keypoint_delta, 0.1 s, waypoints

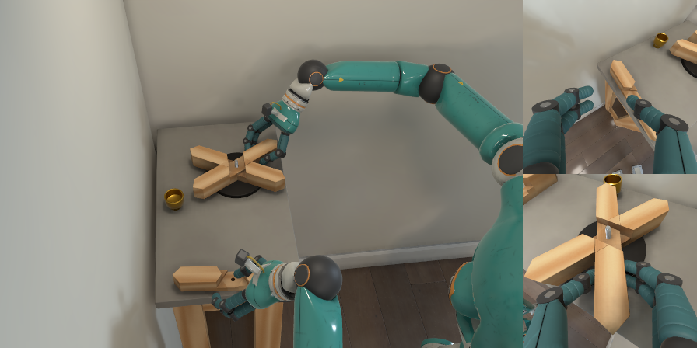R -5 1009 910, -55 73 -41, -61 -1 79, 32, tips 0 -24 144, 12 25 146, -12 25 146. L -52 913 493, -60 73 33, 47 -1 88, 47, tips 0 33 146, 12 -31 147, -12 -31 147. Base. Camera 1047, 0 77 64, 100 0 0

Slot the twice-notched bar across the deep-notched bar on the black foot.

R500501501503499495496499501t500498500i500502500m500501500 L500500497504499508498500501t500500500i500499500m500499500 B500500500
